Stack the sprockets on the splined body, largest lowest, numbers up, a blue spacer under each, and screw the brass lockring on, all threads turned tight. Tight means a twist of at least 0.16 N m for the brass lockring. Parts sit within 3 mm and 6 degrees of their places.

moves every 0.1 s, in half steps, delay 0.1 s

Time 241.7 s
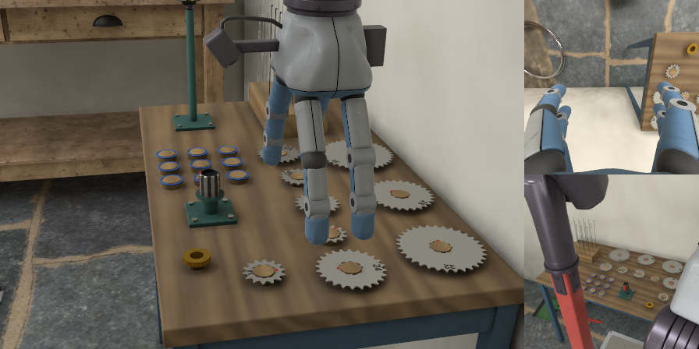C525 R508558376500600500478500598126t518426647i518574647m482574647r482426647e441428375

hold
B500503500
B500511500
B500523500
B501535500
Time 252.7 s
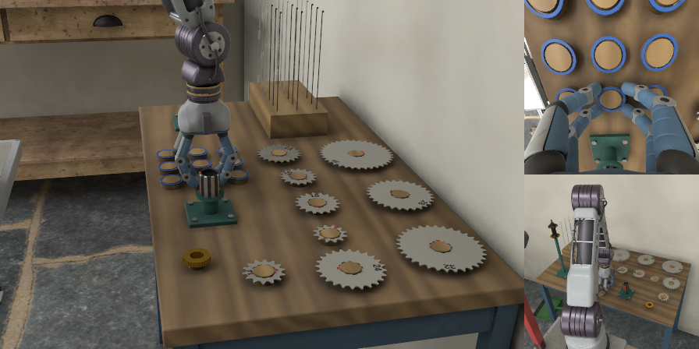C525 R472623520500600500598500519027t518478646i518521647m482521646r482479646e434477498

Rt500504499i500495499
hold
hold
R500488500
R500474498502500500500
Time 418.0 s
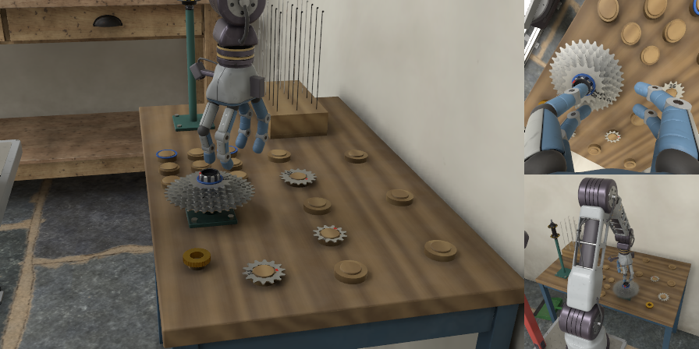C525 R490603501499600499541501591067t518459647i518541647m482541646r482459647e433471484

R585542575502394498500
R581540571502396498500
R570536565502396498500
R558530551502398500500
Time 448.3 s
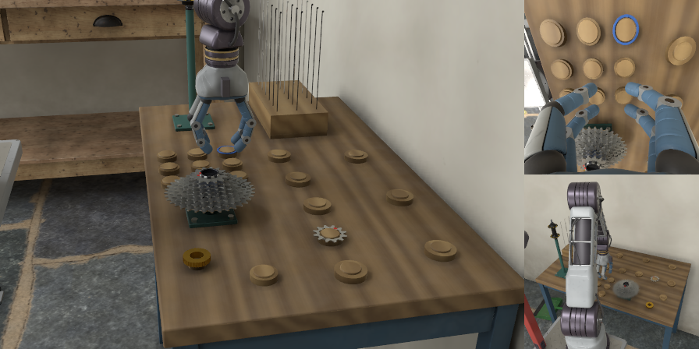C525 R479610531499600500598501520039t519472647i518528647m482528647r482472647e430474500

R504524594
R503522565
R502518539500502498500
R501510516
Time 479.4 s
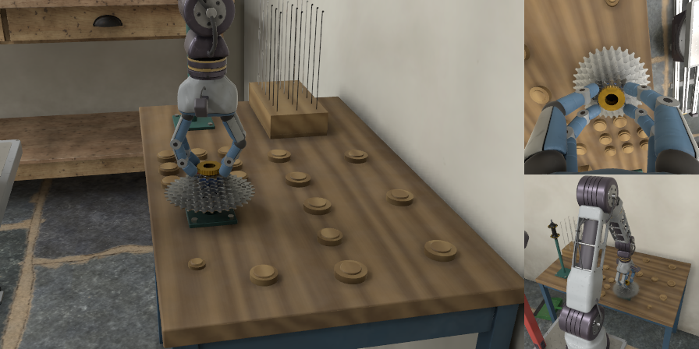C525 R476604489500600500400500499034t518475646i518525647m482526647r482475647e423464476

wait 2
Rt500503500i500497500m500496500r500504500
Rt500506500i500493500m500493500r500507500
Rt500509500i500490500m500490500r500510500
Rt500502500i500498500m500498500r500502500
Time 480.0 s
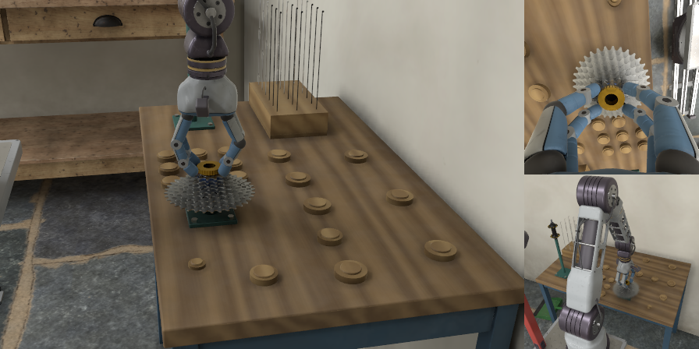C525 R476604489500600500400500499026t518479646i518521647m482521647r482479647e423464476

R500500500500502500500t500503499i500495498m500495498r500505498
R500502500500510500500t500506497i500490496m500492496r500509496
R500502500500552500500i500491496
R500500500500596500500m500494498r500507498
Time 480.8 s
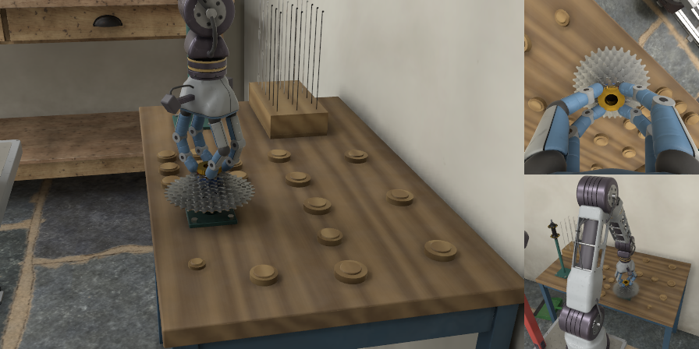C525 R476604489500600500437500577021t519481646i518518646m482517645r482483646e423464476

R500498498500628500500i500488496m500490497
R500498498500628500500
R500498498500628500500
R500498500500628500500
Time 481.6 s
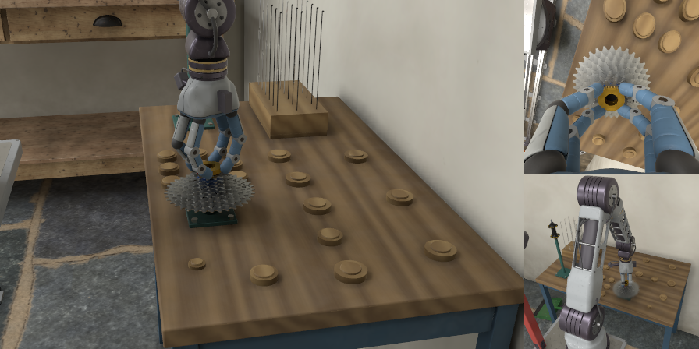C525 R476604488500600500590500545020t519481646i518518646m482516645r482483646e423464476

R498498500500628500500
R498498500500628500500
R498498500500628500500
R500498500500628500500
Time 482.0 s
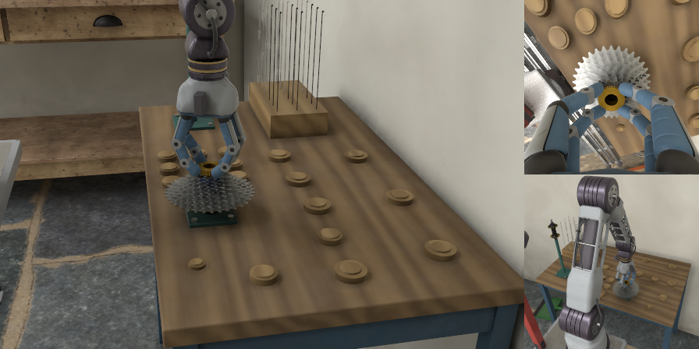C525 R476604488500600500591500458020t519481646i518518646m482516645r482483646e423464476

R500498500500628500500
R500498500500628500500
R500498500498628500500
R500498502498626500500
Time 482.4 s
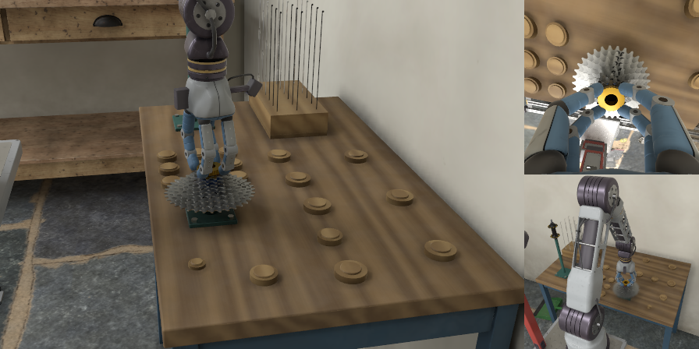C525 R476604488500600500524500403020t519481646i518518646m482516645r482483646e423464476

R500498502500626500500
R500498500500628500500
R500498500500628500500
R500498502500620500500
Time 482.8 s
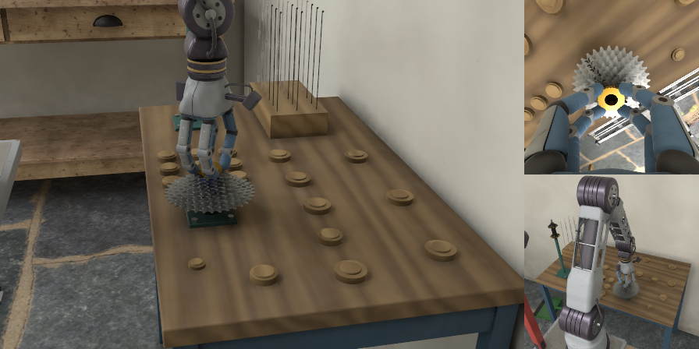C525 R476604489500600500440500420020t519481646i518518646m482516646r482483646e423464476

R500498500500578500500
R500498500498532500500
Rt499506498i501491497m501493498r501509497
R500498500500500500500t499505498i501493497m501495498r501507497
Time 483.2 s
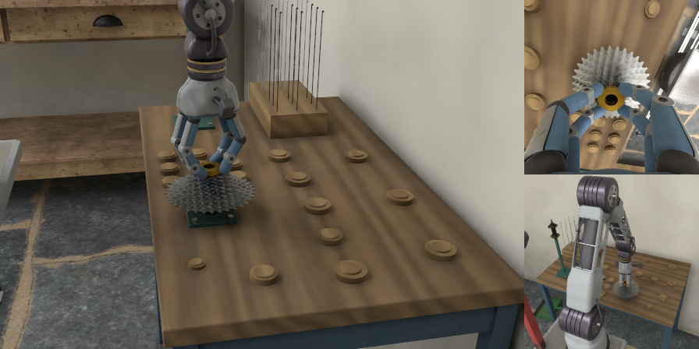C525 R476604489500600500411500455020t519481646i518518646m482516646r482483646e423464476

Ri501493498m501496499r501506498
Ri501493498m501495498r501506498
Ri501493498m501495498r501507498
hold
Rt500504499i501494498m501496499r501505498
Rt500501500i500498500m500499500r500502500
Rt500499500i500501500m500501500r500499500
hold
Rt500499500i500501500m500501500r500499500
Ri500501500m500501500r500499500
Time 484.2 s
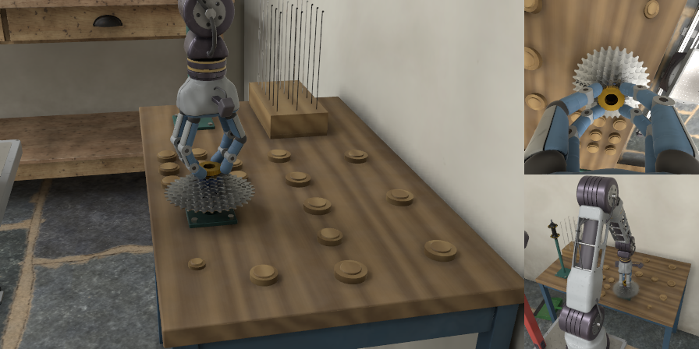C525 R476604489500600500411500455025t519479646i518520646m482519646r482480646e423464476

R500500500500498500500t500497500i500503500m500503500r500497500
Rt500496500i500504500m500504500r500496500
R500500500500490500500
R500500500500450500500m500504500r500497500
R500500500500404500500i500501500
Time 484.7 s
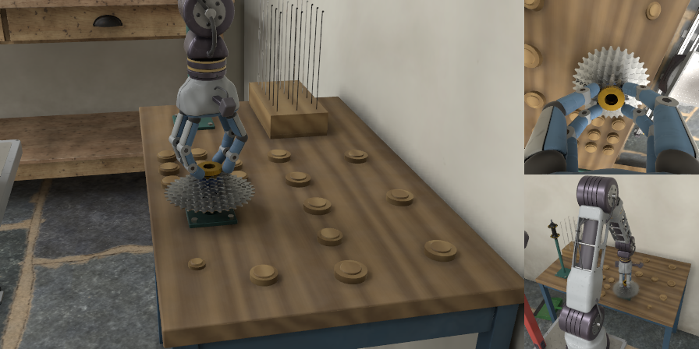C525 R476604489500600500418500443032t519475646i518524646m482523646r482477646e423464476

R500500498500378500500i500501500r500498500
R500500498500374500500
R500500498500374500500i500501500
R500500500500372500500
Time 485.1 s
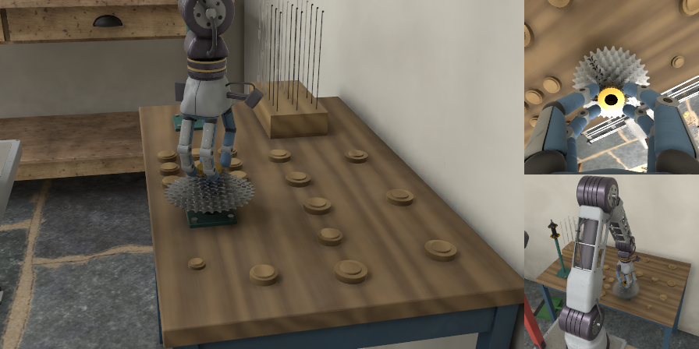C525 R476604488500600500490500401033t519475646i518525646m482525646r482475646e423464476

R500500500500372500500m500501500
R500500498500372500500
R500500498500374500500
R502500500502374500500
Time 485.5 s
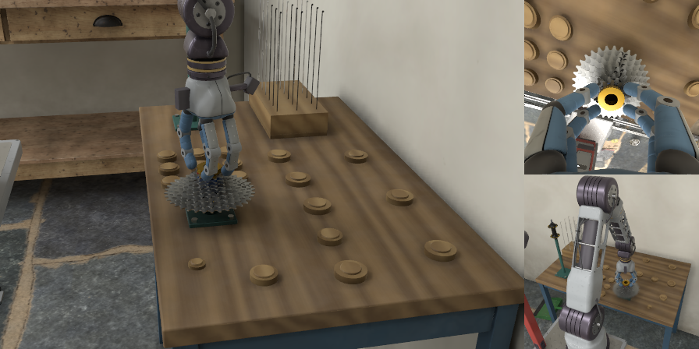C525 R476604488500600500563500423034t519475646i518525646m482525646r482475646e423464476

R502500500500372500500
R502500500500372500500
R500500500500372500500
R500500500500374502500
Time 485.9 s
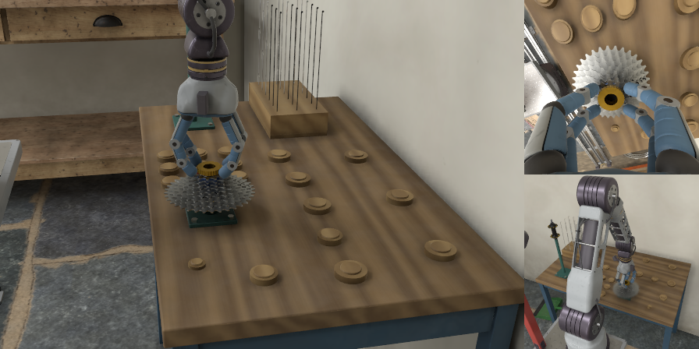C525 R476604488500600500599500512034t519475646i518525646m482526646r482475646e423464476

R500500500500374500500
R502500502500372500500
R500500502500372500500
R500500502500372500500
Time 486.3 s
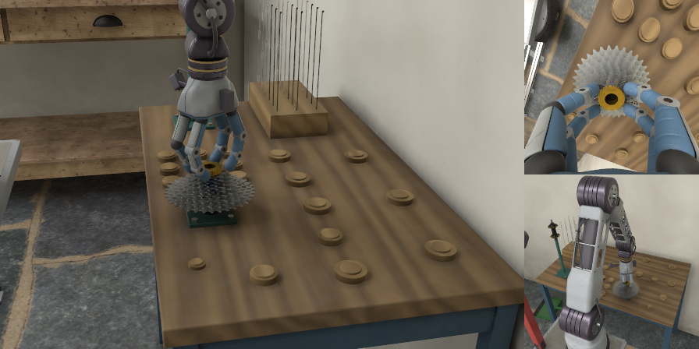C525 R477604489500600500553500585034t519475646i518525646m482526646r482475646e423464476

R500500500500374500500
R500500500500374500500
R500500502500374500500
R500500502500372500500
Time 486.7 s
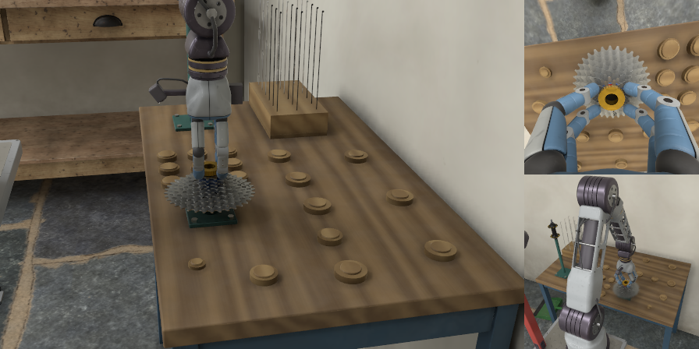C525 R476604489500600500478500598034t519475646i518525646m482526646r482475646e423464476

R500500500500372500500
R498500500500372500500
R498500500500374500500
R498500500500382500500
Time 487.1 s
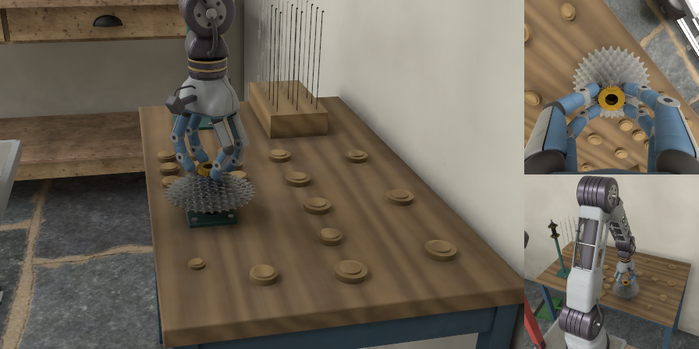C525 R476604489500600500406500534034t519475646i518525646m482526646r482475646e423464476

R500500500500422500500
R500500500500468500500
hold
hold
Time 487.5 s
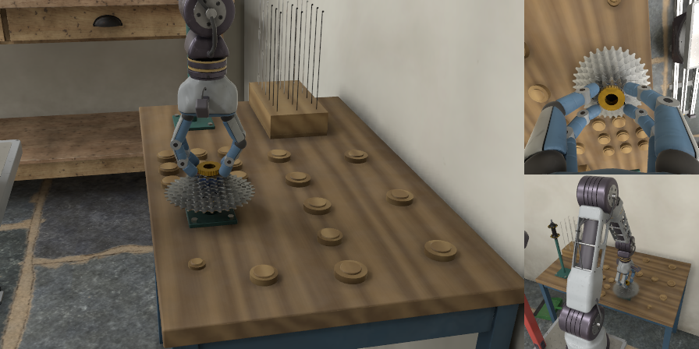C525 R476604489500600500400500500034t519475646i518525646m482525646r482475646e423464476

hold
Rt500502500i500497500m500498500r500503500
Rt500506500i500493500m500494500r500506500
Rt500509500i500490500m500491500r500510500
Rt500509500i500490500m500489500r500510500
Rt500501499i500497499m500497499r500503499
R500500500500510500500t499504497i500492496m500495497r500506496
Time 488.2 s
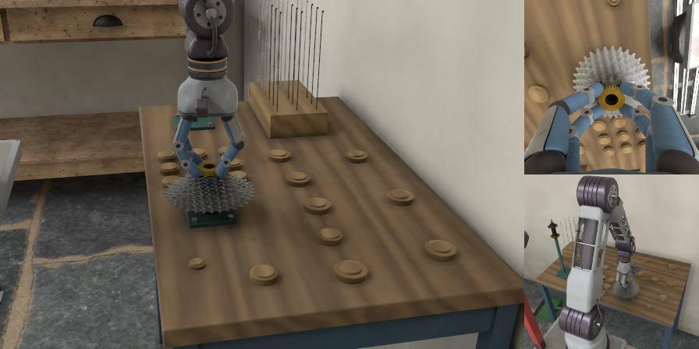C525 R476604489500600500400500500022t519481647i518519647m482518647r482482647e423464476

R500500500500552500500i500491495m500494496r500507496
R500500500500596500500i500492497m500495498
R502498500500622500500r500506498
R502498500500626500500t500505499m500495499r500507498
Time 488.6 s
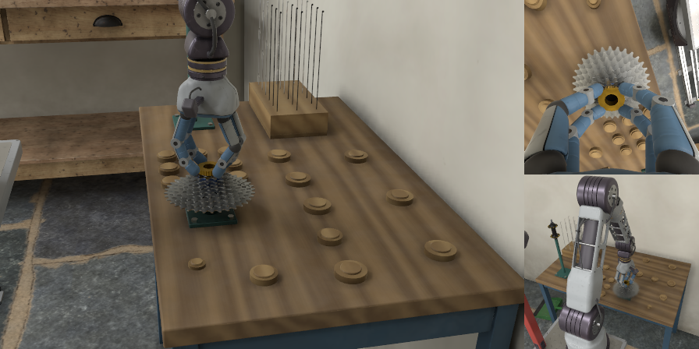C525 R476604489500600500410500543021t518481645i518518646m482518645r482482645e423464476

R502498500500628500500t500507498i500490497m500493498r500508497
R502498500500628500500i500489496m500491497r500510497
R502498500500628500500t500508497i500488495r500510496
R500498500500628500500
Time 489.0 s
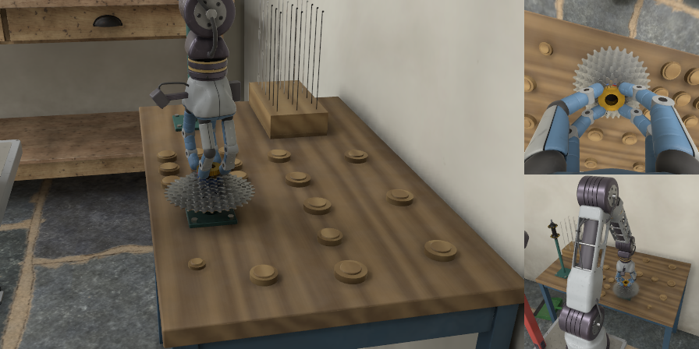C525 R476604489500600500477500597021t519481646i518518646m482517645r482483645e423464476

R500498498500628500500
R500498498500628500500
R500498498500628500500
R500498500500626500500
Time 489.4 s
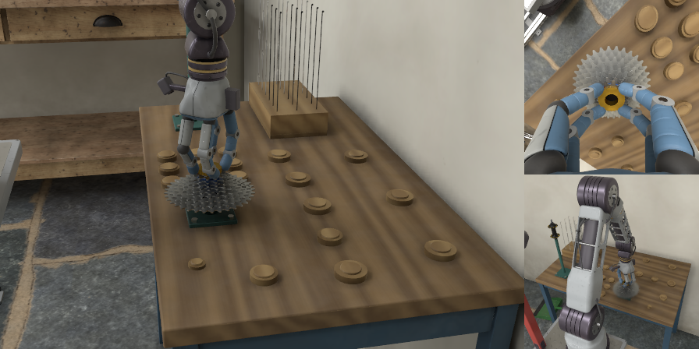C525 R476604488500600500562500579020t519482645i518518646m482517645r482483645e423464476

R500498500500626500500
R500498498500628500500
R500498498500628500500
R500498500500628500500
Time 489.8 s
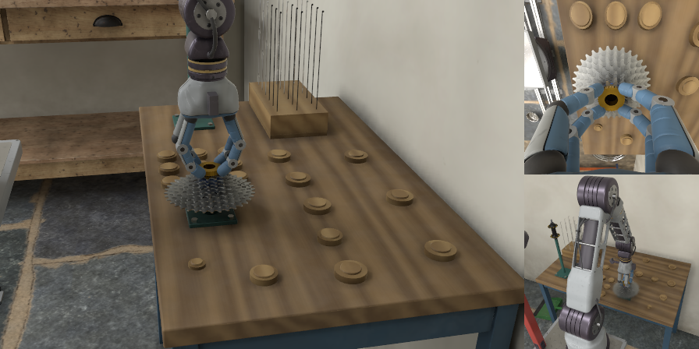C525 R476604488500600500600500501020t519482645i518518645m482517645r482483645e423464476

R498498500500628500500
R498496500500628500500
R498496500500628500500
R500498500500628500500
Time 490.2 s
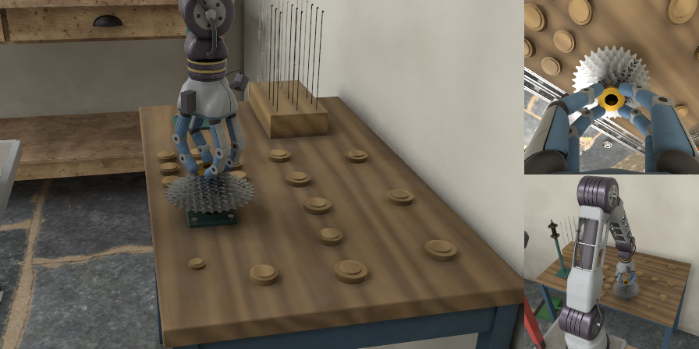C525 R476604488500600500572500430020t519482645i518518645m482517645r482483645e423464476

R500498500500628500500
R500496500500626500500
R500496500500626500500
R500496502500628500500
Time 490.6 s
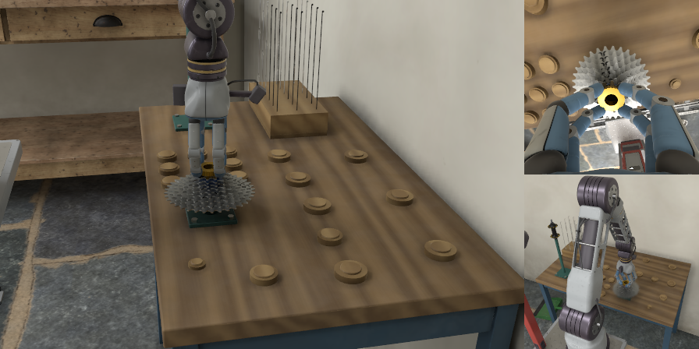C525 R476604488500600500480500402020t519482645i518518645m482517645r482483645e423464476

R500496502498628500500
R500496502498620500500
R500496500500578500500
R500496500500532500500
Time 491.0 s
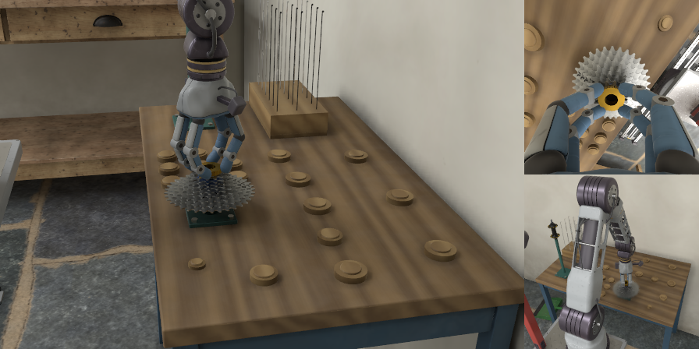C525 R476604489500600500417500444020t519482645i518518645m482517645r482483645e423464476

Rt500504499i500493498m500497499r500506499
hold
Rr500506498
hold
hold
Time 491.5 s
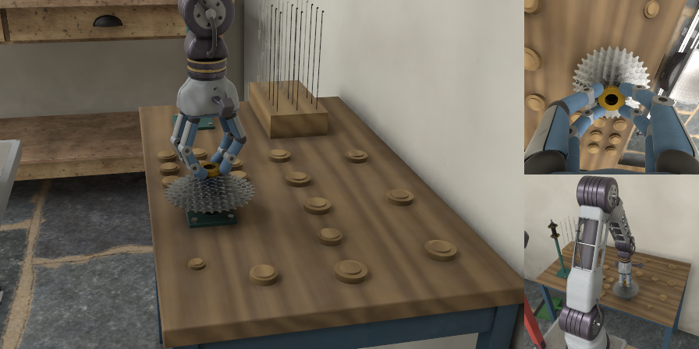C525 R476604489500600500410500456021t519481646i518518646m482517645r482482646e423464476

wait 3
R498496500
hold
hold
R500496500i500494498r500505498
Rt500501499i500498499m500499499r500502499
Rt500499500i500501500m500501500r500499500
hold
Rt500499500i500501500m500501500r500499500
Rt500499500i500501500m500502500r500499500
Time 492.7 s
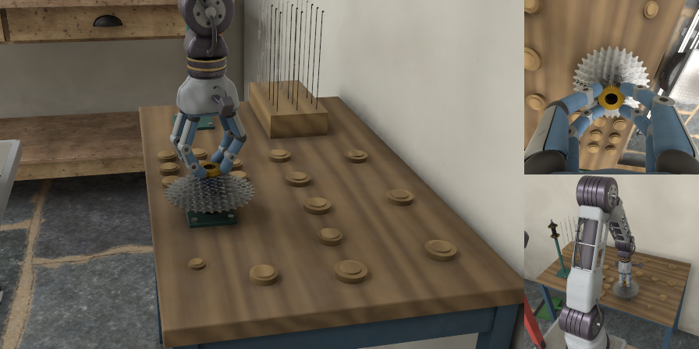C525 R476603489500600500410500456024t519480646i518520646m482519645r482480646e423464476

R500500500500498500500t500497500i500503500m500503500r500497500
R500500500500490500500t500496500i500504500m500504500r500497500
R500500500500448500500t500497500r500496500
R498500498500404500500i500503500m500503501
R498500498500378500500t499499500m500503501r500498500
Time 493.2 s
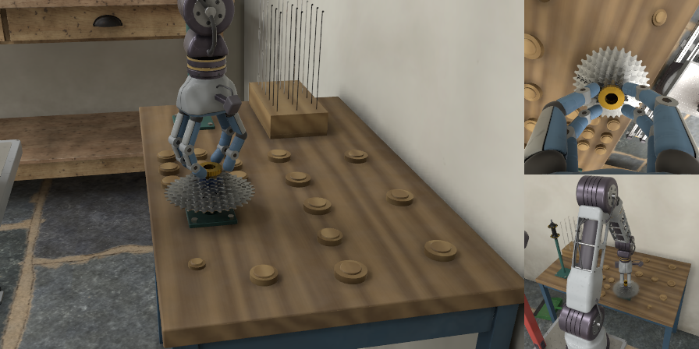C525 R476603489500600500423500436032t519476646i518524646m482523645r482477646e423464476

R500500498500374500500r500498500
R502500500500372500500
R500500500500372500500
R500500498500372500500
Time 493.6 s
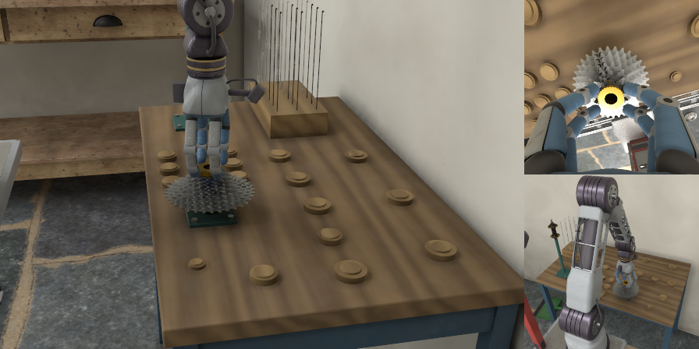C525 R476603488501600500512500401034t518475646i518525646m482525646r482475646e422464476

R500500498500374502500
R502500500500374502500
R502500500500372500500
R500500500502372500500
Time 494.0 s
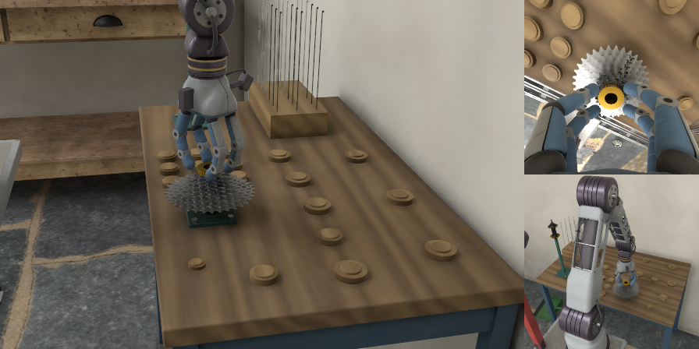C525 R476603488500600500579500438034t518475646i518525646m482525646r482474646e423464476

R500500500502372500500
R502500500500372500500
R502500500500372500500
R500500500500374500500
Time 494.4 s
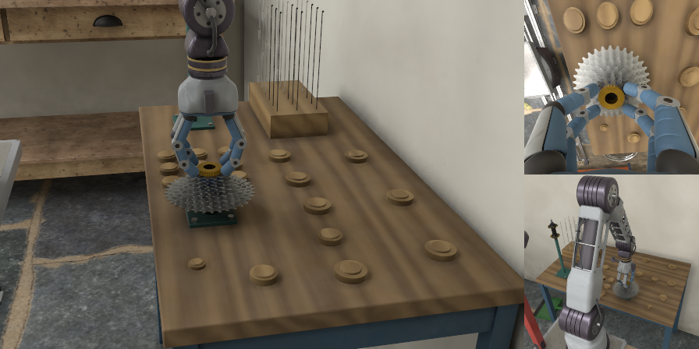C525 R476603488500600500594500534034t518475646i518525646m482525646r482474646e423464476

R500500500500374500500
R500500502500372500500
R502500502500372500500
R500500502500372500500
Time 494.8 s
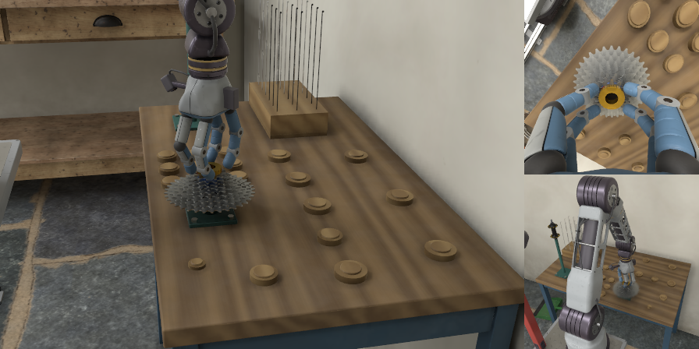C525 R476603489500600500533500595034t518475646i518525646m482525646r482474646e423464476

R500500502500372500500
R498500502500372500500
R500500500500374500500
R500500500500374500500
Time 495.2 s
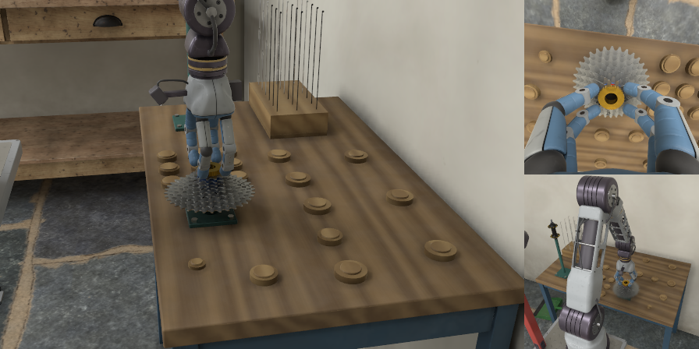C525 R476603489500600500447500585034t518475646i518525646m482525646r482474646e423464476

R500500500500372500500
R498500500500372500500
R498500500500380500500
R498500500500422500500
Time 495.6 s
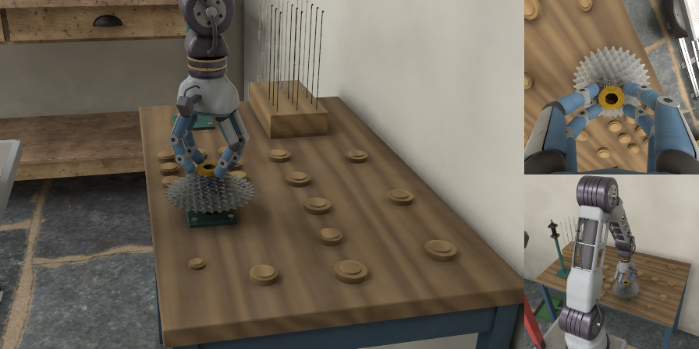C525 R476603489500600500401500513034t518475646i518525646m482525646r482474646e423464476

hold
R500500500
R500500500500500500500
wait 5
R502502500
R502504500
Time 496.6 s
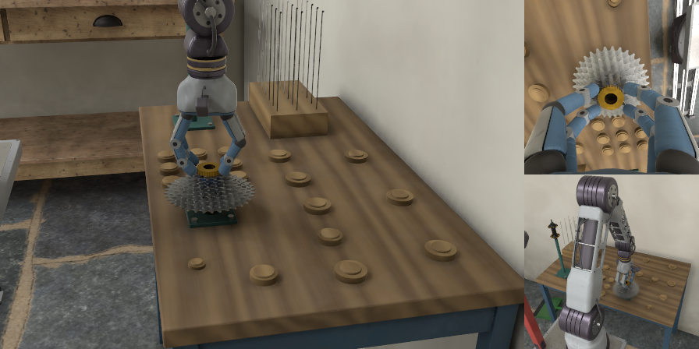C525 R476603489500600500400500499034t518475646i518525646m482525646r482474646e423464476

hold
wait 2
Rt500502500i500497500m500497500r500503500
Rt500506500i500494500m500494500r500506500
Rt500509500i500491500m500491500r500509500
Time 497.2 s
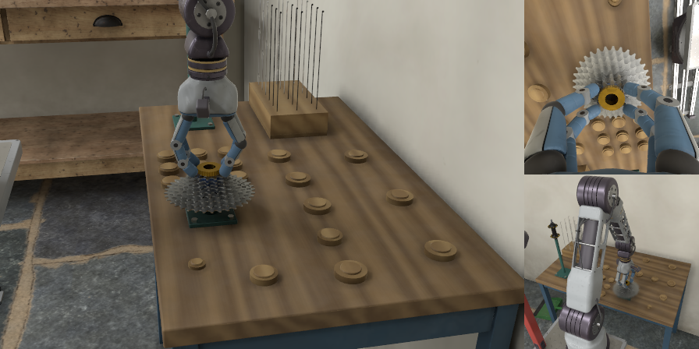C525 R476604489500600500400500499031t518476646i518524646m482524646r482476646e423464476

hold
R500500500500502500500t500501500i500496499m500496499r500503499
R500500500500510500500t500504497i500491496m500493496r500507497
R500500500500552500500t500505497m500492496
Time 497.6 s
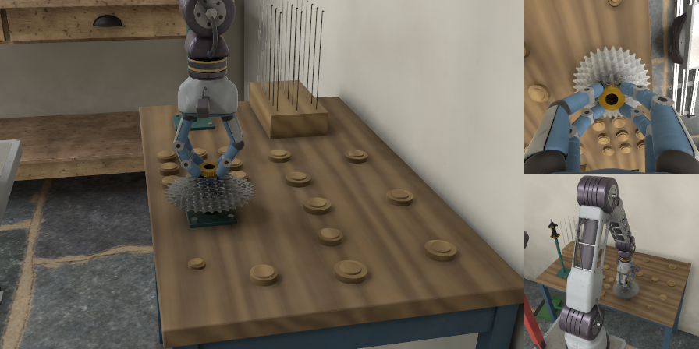C525 R476604489500600500400500500023t518480647i518519647m482518646r482481646e423464476

R500500500500596500500m500494498
R502498500500622500500i500493498
R502498500500626500500m500494498
R502498500500628500500t500506498i500491497m500492497r500508497
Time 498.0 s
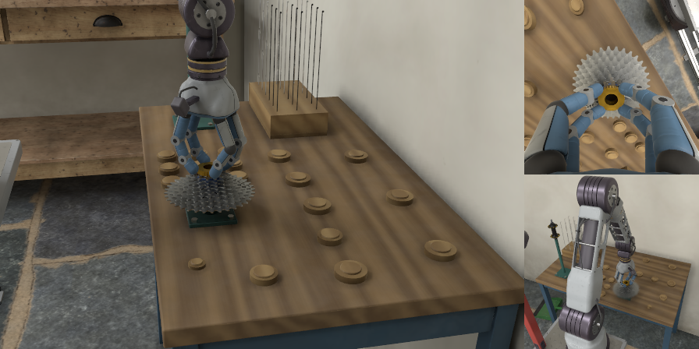C525 R476604489500600500415500552021t519481645i518518646m482517645r482482646e423464476

R502498500500628500500t500507498i500489496m500491497r500509497
R502498498500628500500t500508498i500488496m500490497r500510497
R502498498500628500500m500491497
R500498498500628500500r500510496
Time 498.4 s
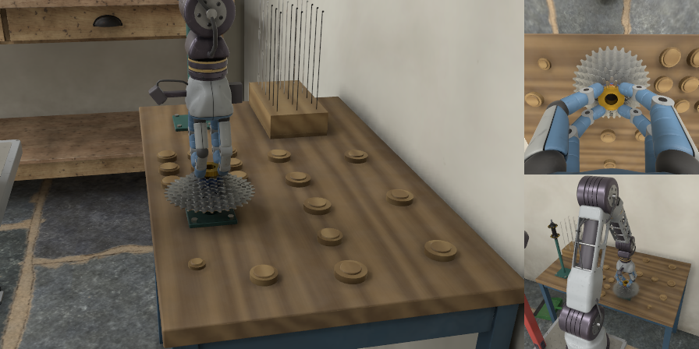C525 R476604489500600500499500600020t519482646i518518646m482516645r482483645e423464476

R500500498500628500500i500488495
R500500498500628500500t499507497
R500498498500626500500
R500498498500626500500
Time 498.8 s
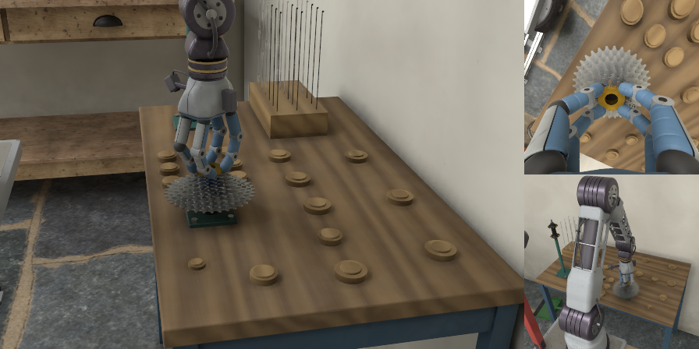C525 R476604488500600500577500563020t519482646i518518646m482516645r482483645e423464476

R500498498500628500500
R500498500500628500500
R500498500500628500500
R498498500500628500500
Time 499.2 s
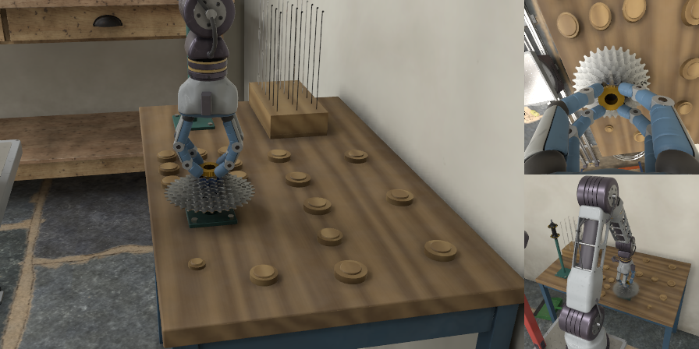C525 R476604488500600500598500480020t519481646i518517646m482516645r482483645e423464476

R498498500500628500500
R498498500500628500500
R498498500500628500500
R500498500500628500500
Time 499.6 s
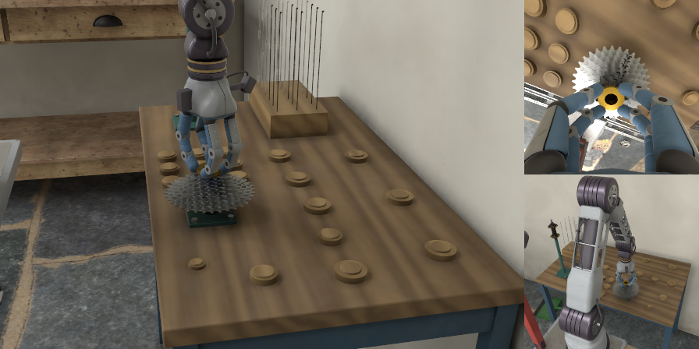C525 R476604488500600500555500416020t518481646i518517645m482516645r482483645e423464476

R500498500500626500500
R500498500500626500500
R500498500500628500500
R500498502500628500500
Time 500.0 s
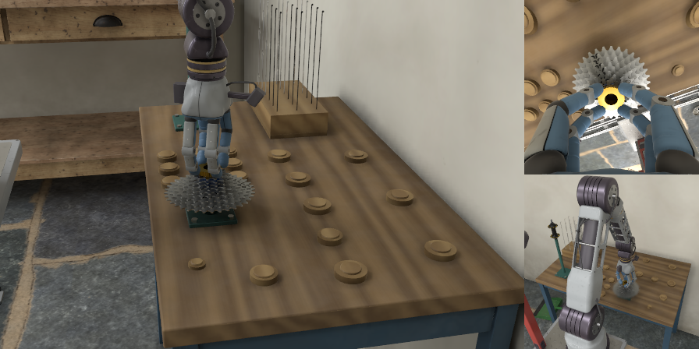C525 R476604488500600500459500409020t518481646i518517645m482516645r482483645e423464476

R500498502500620500500
R500498500500578500500
hold
R500498500t500505498i500494498m500497499r500505498
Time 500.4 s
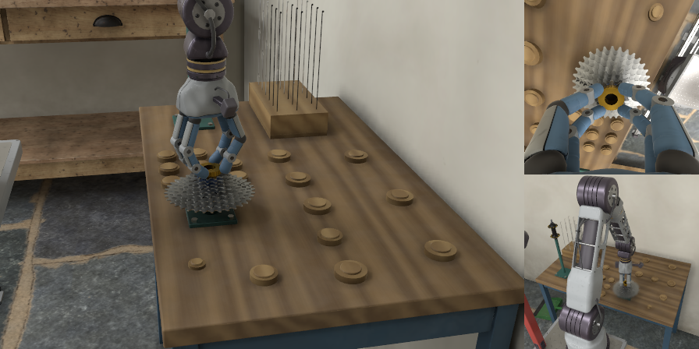C525 R476604489500600501411501455020t518481646i518517645m482516645r482483645e423464476

hold
hold
Rm500495499
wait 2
R500498500
hold
R500498500500502500500
hold
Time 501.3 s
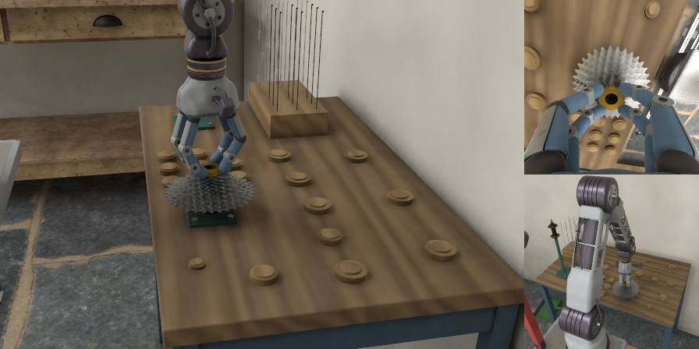C525 R476604489500600501411501455019t519482645i518518646m482517646r482483645e423464476

Rt500502499i500495498m500496498r500503499
Rt500499500i500499500m500499500r500501500
Rt500498501i500502501m500502501r500499501
Rt500498501r500498501
R500502500500498500500t500498500i500503500m500503500r500498500
Rt500498500r500497500
